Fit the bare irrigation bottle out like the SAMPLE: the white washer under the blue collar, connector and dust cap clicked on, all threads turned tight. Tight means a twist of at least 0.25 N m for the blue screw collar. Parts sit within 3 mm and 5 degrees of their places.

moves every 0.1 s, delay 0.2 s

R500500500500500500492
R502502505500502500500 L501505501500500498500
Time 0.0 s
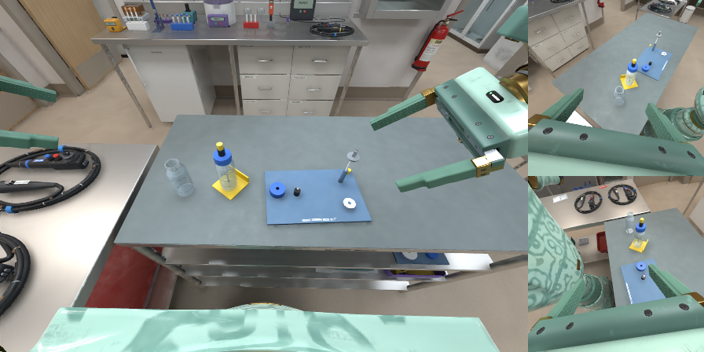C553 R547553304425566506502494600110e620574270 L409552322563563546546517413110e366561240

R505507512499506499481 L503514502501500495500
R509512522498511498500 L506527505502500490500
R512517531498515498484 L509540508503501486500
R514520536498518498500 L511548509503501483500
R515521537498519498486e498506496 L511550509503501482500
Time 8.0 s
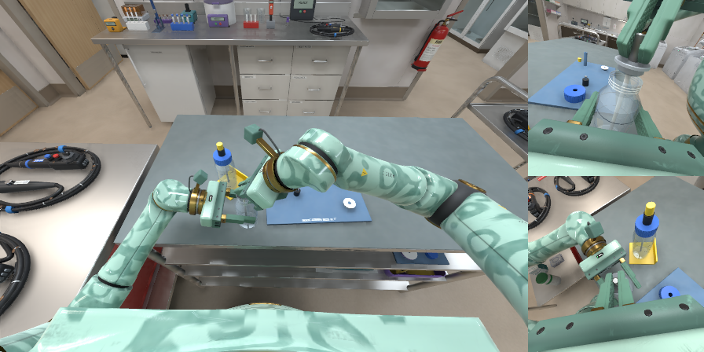C553 R487594314441576528542500591008e587577294 L495613311598521498498500400057e416611245

R500503500
R500505500
R500506500
R500505500
R500504500
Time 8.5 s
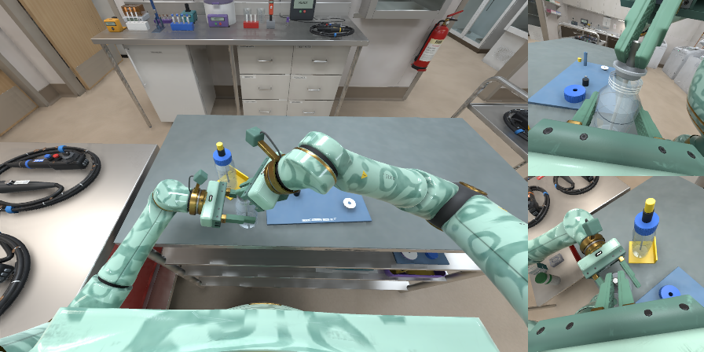C553 R487596314441576527542500591008e588578293 L495613311598521498498500400057e416611245

R500504500
hold
hold
R500500500500500500517
hold
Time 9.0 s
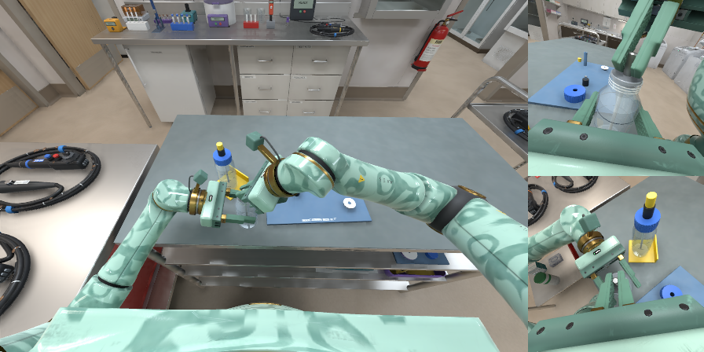C553 R487598314441576528542500591008e588580293 L495613311598521498498500400057e416611245

hold
hold
R500498500
R500489499
R504481500500501500507
R520486502500503499500
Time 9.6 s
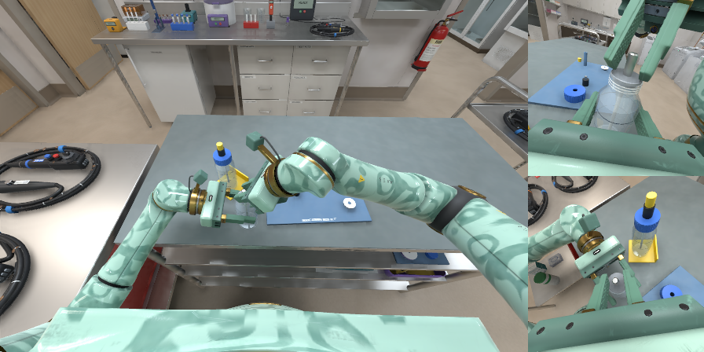C553 R487598314441576528542500591025e588580293 L495613311598521498498500400057e416611245

R538496505500506499515
R549505506499508500500
R552510506499509499521
R552512507499509499500
R551513507499509499506
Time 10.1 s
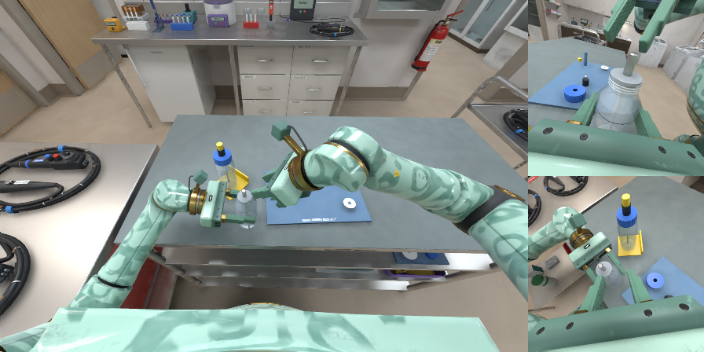C553 R501594316444576532550500587040e600576289 L495613311598521498498500400057e416611245

R551514507500509499500
R551516506500508499504
R551519506499507499500
R550521507499507499500
R547523506499507499500
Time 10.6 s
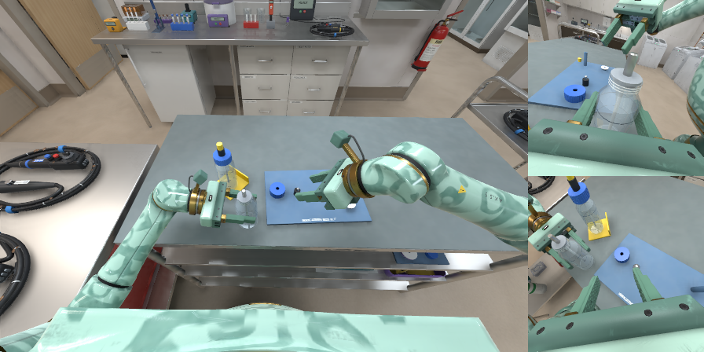C553 R530601319451577540563500578058e621572268 L495613311598521498498500400057e416611245

R546525506499506499500
R545526506500505499500
R542526505500505499500
R532521504499504499500
R522514503
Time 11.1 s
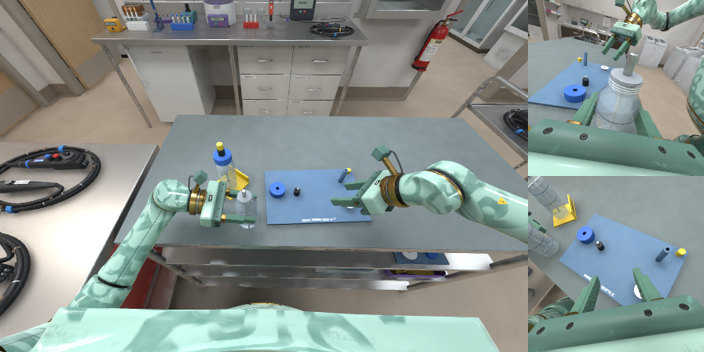C553 R556614323457579544571500570058e633563250 L495613311598521498498500400057e416611245

R511507501500501499500
R504502500
hold
hold
R498508503
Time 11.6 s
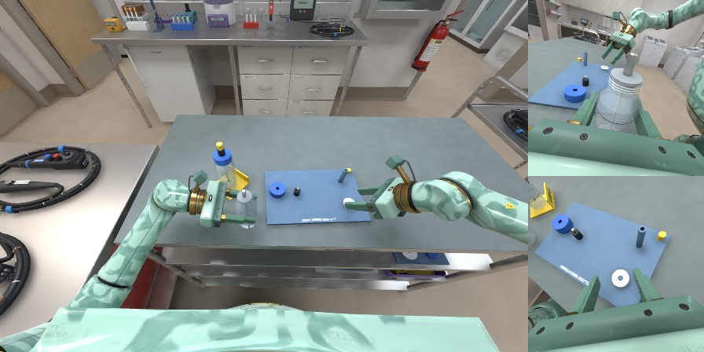C553 R567621324460580545574500567058e635560246 L495613311598521498498500400057e416611245

R497516505500500500496
R498518506
R499516505500501500496
R500510502
R500505500
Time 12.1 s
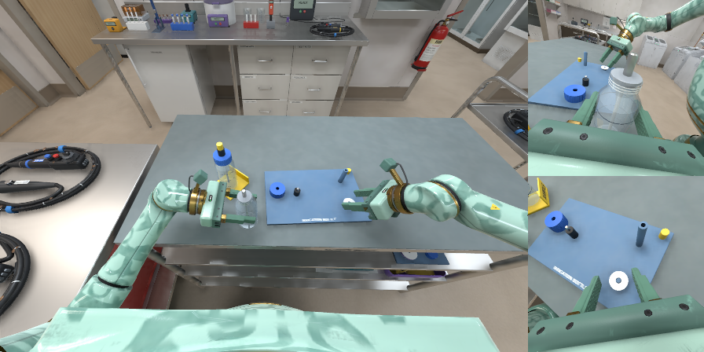C553 R566627326460580545574500567050e633565248 L495613311598521498498500400057e416611245

R500502500
hold
hold
R500499500500500500460
R500499500500500500460
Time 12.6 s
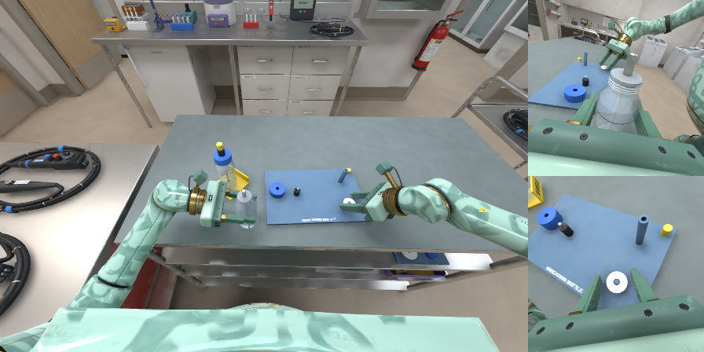C553 R566630326460580545575500567050e633566248 L495613311598521498498500400057e416611245

R500500500500500500461
hold
R500498500
R499489499
R497478499500499500500
R488466497500496500500
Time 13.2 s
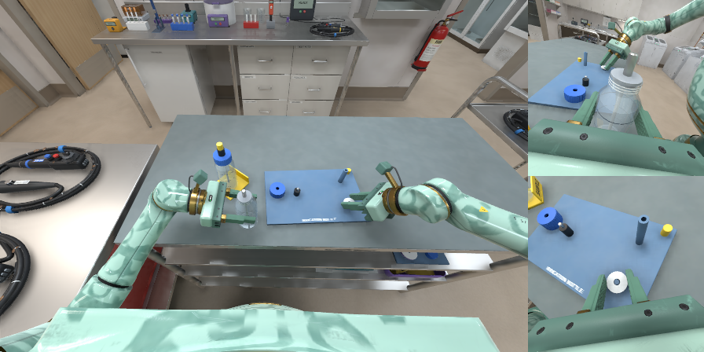C553 R566629326460580545575500567034e633566248 L495613311598521498498500400057e416611245

R479458494500494500500
R474455493500493500500
R471455493500492500500
R466457492499491500500
R462462491499491500500
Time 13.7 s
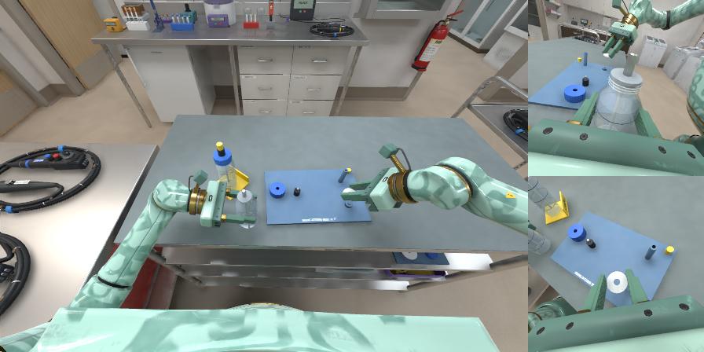C553 R558611325457580543570499572034e634562251 L495613311598521498498500400057e416611245

R457469490500491500500
R453477489500492500500
R450486488500493500500
R447493488500493501500
R447498488500493501500
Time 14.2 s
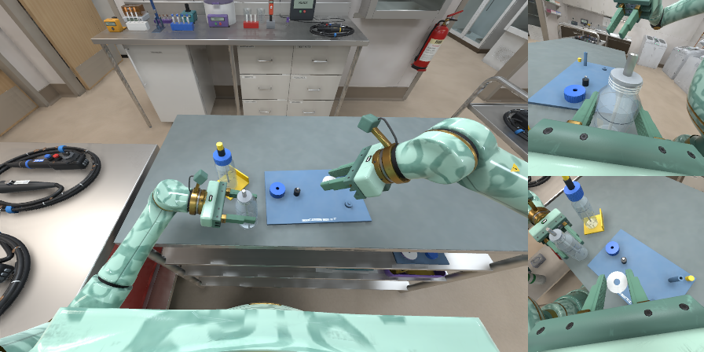C553 R536592320451580535558500582034e625565268 L495613311598521498498500400057e416611245

R448500488500493501500
R448501488500494500500
R451501489500494500500
R462501491501495501500
R475500494500497501500
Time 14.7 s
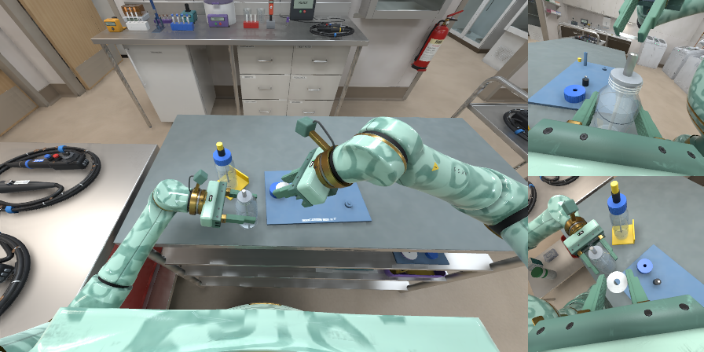C553 R507591313447580528547500588034e604572288 L495613311598521498498500400057e416611245

R488500497
R496500499
hold
hold
R493500503
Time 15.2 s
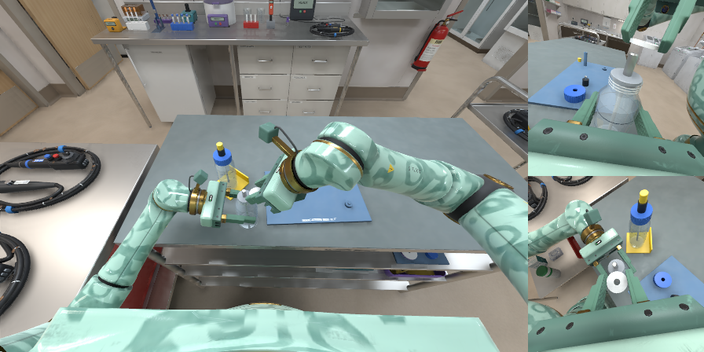C553 R495592310445580525542501591034e593573294 L496613311598521498498500400057e416611245

R485501507
R482501508501500500500
R485501507
R490502504
R494502502
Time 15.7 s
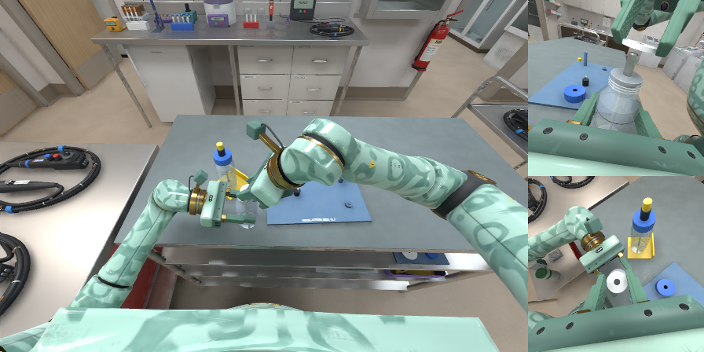C553 R489592313445580526542500591034e588573296 L496613311598520498498500400057e416611245

R498503501
R500503500
R500504500
R500505500
R500507500
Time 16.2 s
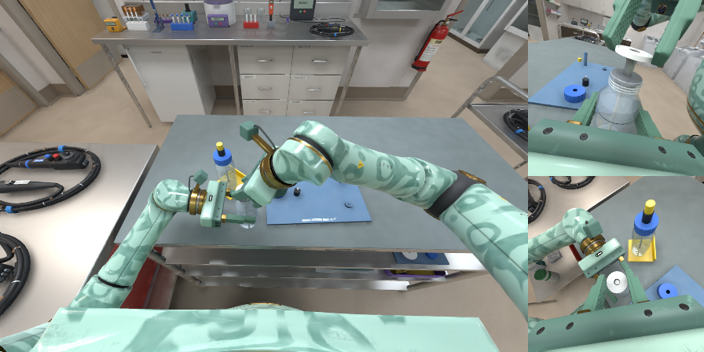C553 R487594314445579526542500591034e585574297 L495613311598521498498500400057e416611245

R500508500
R500508500
R500508500
R500506500
R500503500
